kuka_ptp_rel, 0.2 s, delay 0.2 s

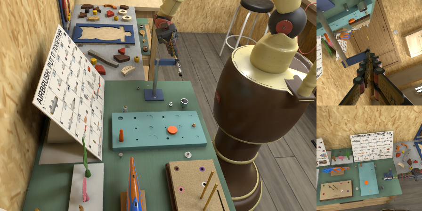R joints 36 25 53 79 53 104 -142, 441 -28 176, -6 100 0, -93 -6 35, 0. Torso joints 256. Base. Camera 634 854 713, -13 -72 -68, -99 9 10

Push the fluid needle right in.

PTP_REL {A1 -0.12, A2 -0.04, A3 -0.01, A4 0.03, A5 0.12, A6 -0.03, A7 0.04}
GRIP(0.1)
